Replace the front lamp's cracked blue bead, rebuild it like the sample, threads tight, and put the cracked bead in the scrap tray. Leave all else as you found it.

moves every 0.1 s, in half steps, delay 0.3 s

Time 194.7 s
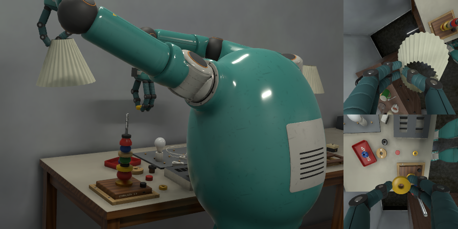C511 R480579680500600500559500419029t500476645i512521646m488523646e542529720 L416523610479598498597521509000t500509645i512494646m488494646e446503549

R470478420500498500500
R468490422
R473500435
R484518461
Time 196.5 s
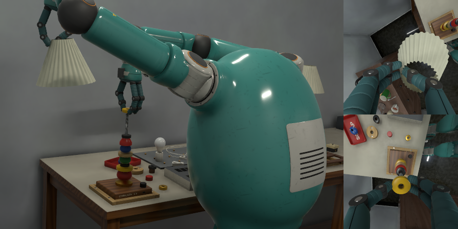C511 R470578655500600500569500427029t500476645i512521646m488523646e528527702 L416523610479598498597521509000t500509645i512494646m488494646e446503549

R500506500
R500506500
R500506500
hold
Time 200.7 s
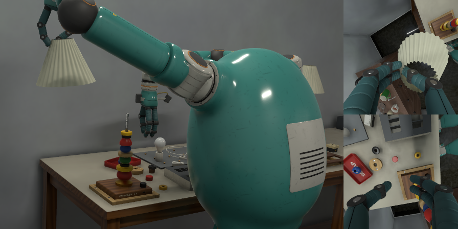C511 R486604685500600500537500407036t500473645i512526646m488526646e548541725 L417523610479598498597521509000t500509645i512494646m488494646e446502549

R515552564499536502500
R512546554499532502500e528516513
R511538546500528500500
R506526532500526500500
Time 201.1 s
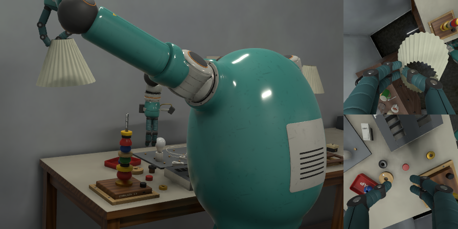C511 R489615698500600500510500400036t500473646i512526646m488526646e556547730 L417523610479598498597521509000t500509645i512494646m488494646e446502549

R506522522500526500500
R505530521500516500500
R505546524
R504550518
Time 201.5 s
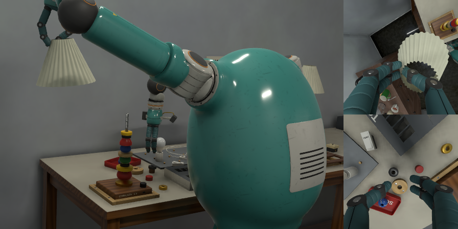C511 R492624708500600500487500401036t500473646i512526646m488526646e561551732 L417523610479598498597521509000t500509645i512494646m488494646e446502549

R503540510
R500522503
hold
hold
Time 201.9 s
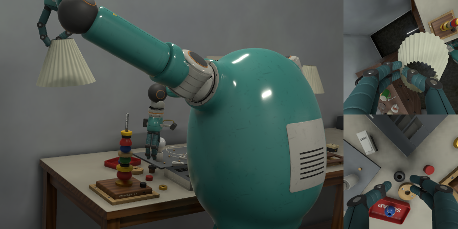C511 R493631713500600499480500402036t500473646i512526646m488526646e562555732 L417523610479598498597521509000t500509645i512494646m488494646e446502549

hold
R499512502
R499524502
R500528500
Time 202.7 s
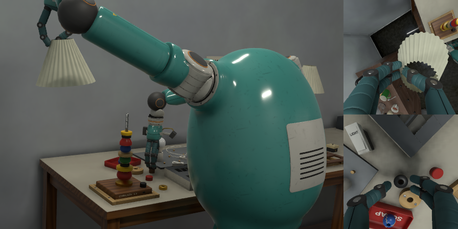C511 R493640713500600500480500402036t500473646i512526646m488526646e562559731 L416523610479598498597521509000t500509645i512494646m488494646e446502549

hold
hold
Rt500505500i500496500m500496500
R500500500
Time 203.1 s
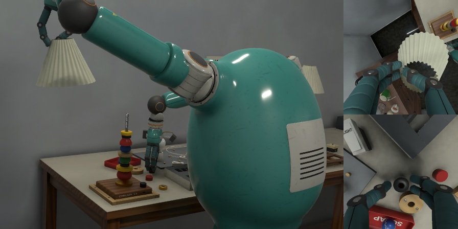C511 R493643713500600500480500402036t500473646i512526646m488526646e562561731 L416523610479598498597521509000t500509645i512494646m488494646e446502549

Rt500505500i500496500m500496500
Rt500505500i500496500m500496500
Rt500505500i500496500m500496500
Rt500501500i500496500m500501500
Rt500503499i500499500m500499500
Rt500506498i500497499m500496499
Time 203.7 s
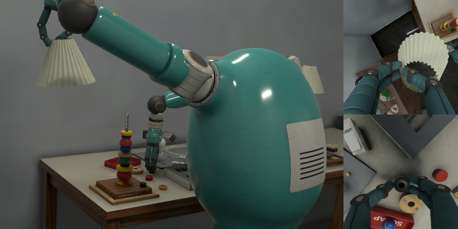C511 R493643713500600500480500402027t500478646i512522646m488522646e562561731 L416523610479598498597521509000t500509645i512494646m488494646e446502549

Rt500507498m500494499
Rt500506498i500497499
Rt500506498i500495499m500494499
Ri500494498
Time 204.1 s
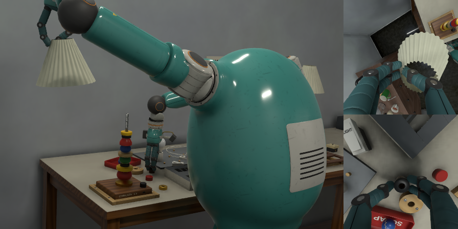C511 R493643713500600500480500402025t500479646i512520647m488523647e562561731 L417523610479598498597521509000t500509645i512494646m488494646e446502549

Rt500506498m500494498
hold
Rt500507498
hold
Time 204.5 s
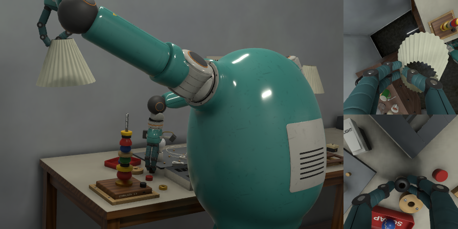C511 R493643713500600500480500402023t500480645i512520647m488521647e562561731 L417523610479598498597521509000t500509645i512494646m488494646e446502549

R500494500
R500484500
R500466500t500508497
R500450500
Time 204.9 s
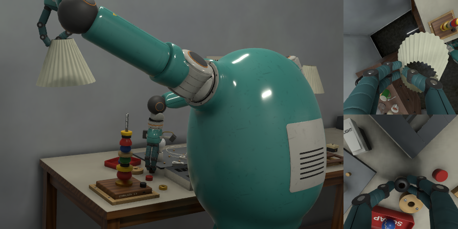C511 R493643713500600500480500402023t500480645i512520646m488520646e562561731 L416523610479598498597521509000t500509645i512494646m488494646e446502549

R498438496m500494498
R495430486e495456506
R494436481500494500500i500494498
R493454480500484500500t500508497m500493498
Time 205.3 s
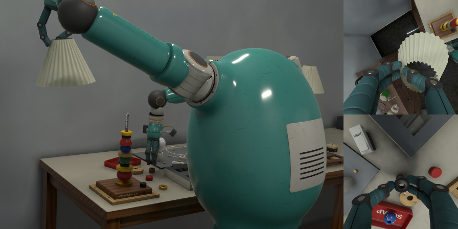C511 R493636714500600500480500402022t500480645i512520646m488521646e562558732 L416523610479598498597521509000t500509645i512494646m488494646e446502549

R491460476501474498500
R486450465501470498500
R483436455500468500500
R481428449500464500500
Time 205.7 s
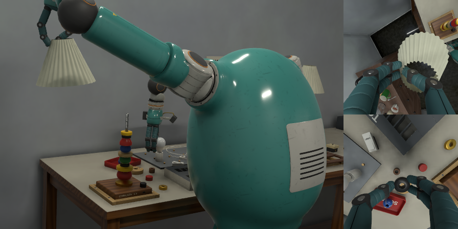C511 R491623710500600500486500401022t500481645i512520646m488521646e561550733 L416523610479598498597521509000t500509645i512494646m488494646e446502549

R479426447500462500500
R479424445500462500500
R481424446500464500500
R479422445500464500500
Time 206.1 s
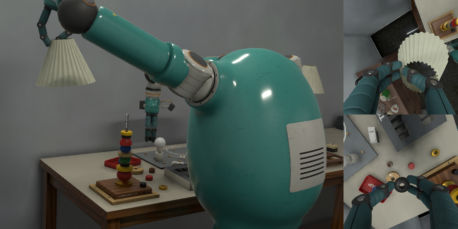C511 R488612703500600500506500400022t500481645i512520646m488521646e556544730 L416523610479598498597521509000t500509645i512494646m488494646e446502549

R478424446500462500500e463454470
R479426447501462498500e465454467
R483434452501464498500e469462467
R486446462500466500500e477472473
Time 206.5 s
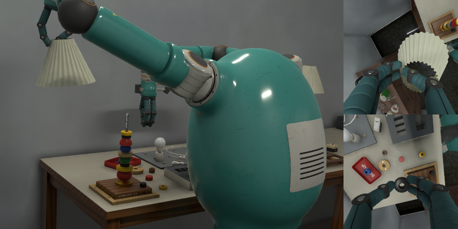C511 R483593689499600500537500407022t500481645i512520646m488521646e548535725 L417523610479598498597521509000t500509645i512494646m488494646e446502549

R486458465498472499500e478478476
R484462461500480500500
R479468447500488500500
R472472427
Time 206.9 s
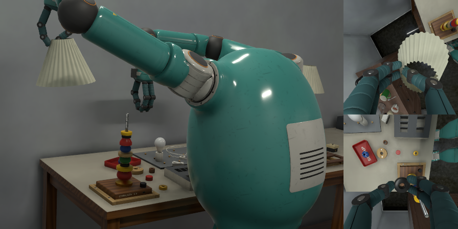C511 R479579679500600500561500421022t500481645i512520646m488521646e542527719 L416523610479598498597521509000t500509645i512494646m488494646e446502549

R468484419
R470494426
R478510446
R489528472
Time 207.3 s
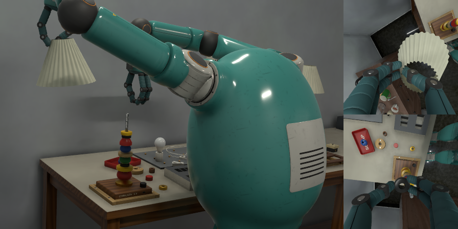C511 R475571668500600500569500428022t500481645i512520646m488521646e535523710 L417523610479598498597521509000t500509645i512494646m488494646e446503549

R496534492
R500528500
R500516500
hold
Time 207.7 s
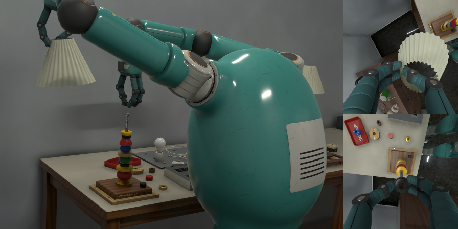C511 R470573655500600500569500428022t500481645i512519646m488521646e528523701 L416523610479598498597521509000t500509645i512494646m488494646e446503549

hold
hold
hold
R500502503
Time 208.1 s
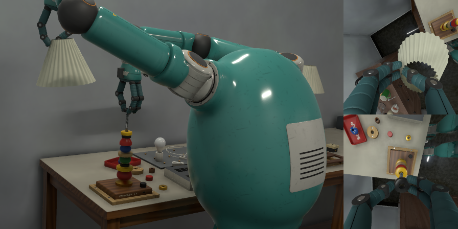C511 R470577655500600500569500428022t500481645i512519646m488521646e528526701 L417523610479598498597521509000t500509645i512494646m488494646e446503549

R499504502e502496501
R500506500e502496501
R500506500
R500506500
R500506500
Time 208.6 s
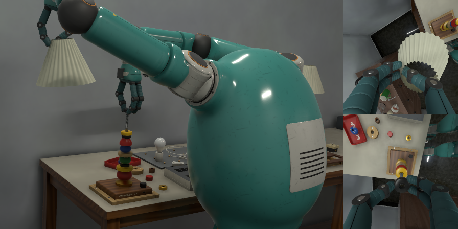C511 R470578656500600500569500428022t500481645i512519646m488521646e528526701 L416523610479598498597521509000t500509645i512494646m488494646e446503549

R500506500
R500506500
R500504500
R500504500
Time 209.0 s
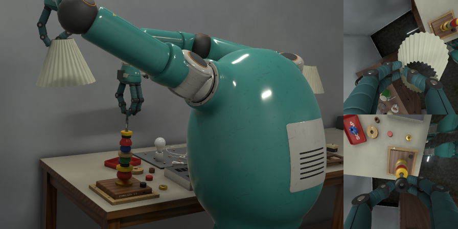C511 R470579656500600500569500428022t500481645i512519646m488521646e528526702 L417523610479598498597521509000t500509645i512494646m488494646e446503549

hold
hold
hold
R500514500
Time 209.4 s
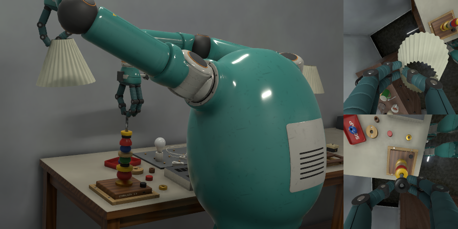C511 R470580656500600500569500428022t500480645i512519646m488521646e528526702 L416523610479598498597521509000t500509645i512494646m488494646e446503549

R500528500
R500538500
R500542500
R500540500
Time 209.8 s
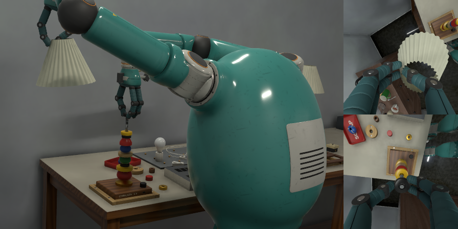C511 R470582656500600500569500428022t500480645i512519646m488521646e528527702 L417523610479598498597521509000t500509645i512494646m488494646e446503549

R500532500
R500524500
R500516500t500506498i500496499m500494498
R500508500t500502500i500499500m500498500
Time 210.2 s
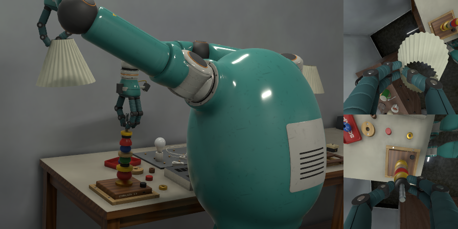C511 R470591656500600500569500428022t500480645i512519646m488521646e527532702 L416523610479598498597521509000t500509645i512494646m488494646e446503549

Rt500499500i500501500m500501500
Rt500498500i500502500m500502500
Rt500497500i500503500m500503500
Rt500496500i500504500m500504500
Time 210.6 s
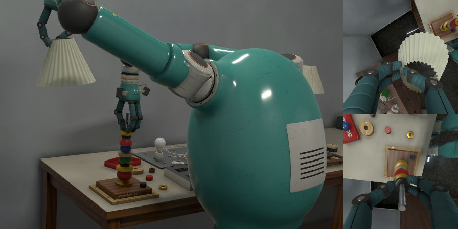C511 R470594656500600500569500428024t500480646i512520646m488521647e527534702 L417523610479598498597521509000t500509645i512494646m488494646e446503549

Rm500504500
Rt500497500m500502500
Rt500498500i500502500
hold
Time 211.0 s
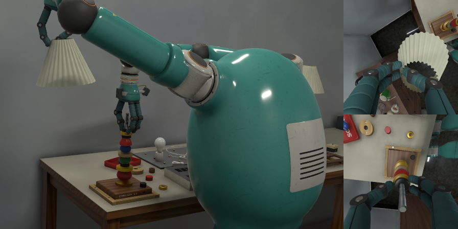C511 R470594656500600500569500428031t500476646i512523646m488525647e527534703 L416523610479598498597521509000t500509645i512494646m488494646e446503549

Rt500499500
hold
R500502500
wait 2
Rt500499500
Rt500493502i500507502m500507502
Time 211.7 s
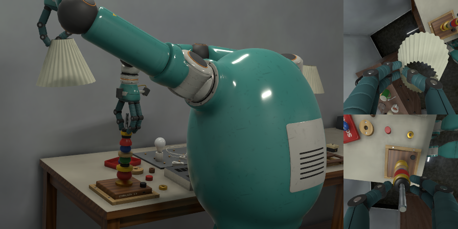C511 R470594656500600500569500428035t500473646i512526646m488526647e527534703 L417523610479598498597521509000t500509645i512494646m488494646e446503549

Rt500477504i500523504m500522504
Rt500464503i500538503m500533503
Rt500460498i500539499m500540498
Ri500529496m500530496
Rt500484496i500515496
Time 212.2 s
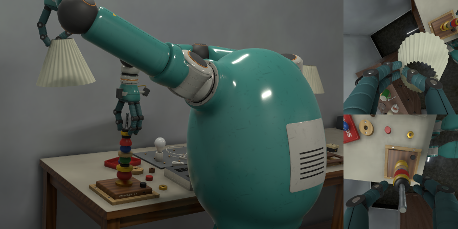C511 R470594656500600500569500428061t500460649i512539650m488538650e527535703 L417523610479598498597521509000t500509645i512494646m488494646e446503549

hold
hold
R502480501t500504500i500496500m500496500
R506464505t500512500i500488500m500488500
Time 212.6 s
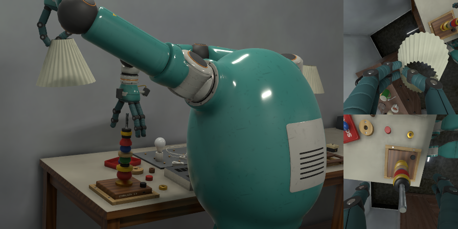C511 R470594656500600500569500428126t500426646i512573647m488573647e527535703 L417523610479598498597521509000t500509645i512494646m488494646e446503549

R518462516
R530472530t500510499i500490499m500490499e527478535
R539486539t500507499i500490499m500490499
R544500538t500506500i500489500m500489500
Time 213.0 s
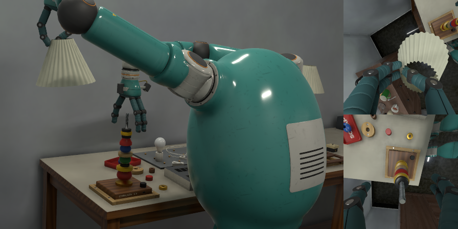C511 R470590656500600500569500428122t500429646i512569647m488569647e528533703 L416523610479598498597521509000t500509645i512494646m488494646e446503549

R543520532500502500500t500506500i500488500m500488500
R538534523500504500500t500507500i500488498m500488498
R532546514500506500500t500508500i500488494m500488494
R527552507500506500500t500508500i500487489m500487489
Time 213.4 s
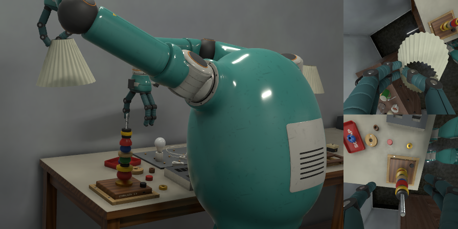C511 R479587664500600500569500428095t500441646i512553647m488553647e534530712 L417523610479598498597521509000t500509645i512494646m488494646e446503549

R525554506500506497500t500508500i500487486m500487486
R524554505498506499500t500509496i500489489m500489489
R524554505500506500500t500509492i500490494m500490494
R524554505500506500500t500509489i500498498m500498498
